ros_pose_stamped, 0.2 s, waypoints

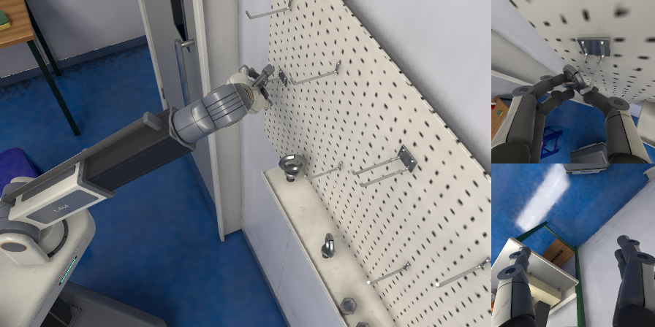R 683 -170 1219, 0 0 -100, 0 100 0, 126, tips 0 -75 146, 12 74 147, -12 74 147. L 521 573 1433, -1 79 -62, 83 -34 -45, 6, tips 0 12 145, 12 -18 146, -12 -4 143. Camera 751 -116 2254, -19 50 -85, 93 36 0
right_pose: {position: {x: 0.6833, y: -0.1696, z: 1.2193}, orientation: {x: 0.000, y: -1.000, z: 0.000, w: 0.001}}
right_gripper: {position: 0.1261}
right_thumb: {thumb_x: 0.0000, thumb_y: -0.0749, thumb_z: 0.1456}
right_index: {index_x: 0.0115, index_y: 0.0736, index_z: 0.1467}
right_middle: {middle_x: -0.0115, middle_y: 0.0736, middle_z: 0.1467}
left_pose: {position: {x: 0.5212, y: 0.5729, z: 1.4327}, orientation: {x: -0.794, y: -0.423, z: -0.201, w: 0.387}}
left_gripper: {position: 0.0064}
left_thumb: {thumb_x: 0.0000, thumb_y: 0.0124, thumb_z: 0.1446}
left_index: {index_x: 0.0115, index_y: -0.0178, index_z: 0.1461}
left_middle: {middle_x: -0.0115, middle_y: -0.0044, middle_z: 0.1427}

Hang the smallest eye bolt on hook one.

right_pose: {position: {x: 0.6831, y: -0.1698, z: 1.2194}, orientation: {x: 0.000, y: -1.000, z: 0.000, w: 0.000}}
left_pose: {position: {x: 0.5259, y: 0.5743, z: 1.4300}, orientation: {x: -0.791, y: -0.442, z: -0.219, w: 0.362}}
left_gripper: {position: 0.0000}
left_thumb: {thumb_x: 0.0000, thumb_y: -0.0029, thumb_z: 0.1373}
left_index: {index_x: 0.0115, index_y: 0.0073, index_z: 0.1346}
left_middle: {middle_x: -0.0115, middle_y: -0.0050, middle_z: 0.1431}
